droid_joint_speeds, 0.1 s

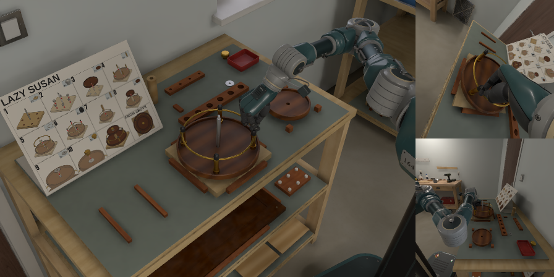R joints 106 124 -100 138 -103 63 -164, 311 -388 131, 1 0 -100, 100 1 1, 0, tips 8 50 120, 19 37 119, 6 45 66, -10 42 59, -22 41 53. Torso joints 647. Base. Camera 883 427 1066, -33 -63 -70, -89 46 0

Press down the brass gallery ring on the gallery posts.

[0.00, 0.01, 0.01, 0.03, 0.00, 0.01, 0.02, 1.00, 0.000, 0.000, 0.000, 0.000, 0.000, 0.000, 0.000, 0.000, -0.011, 0.000, 0.000, 0.000, 0.000, 0.000, 0.000, 0.002, 0.000, 0.000, 0.00]
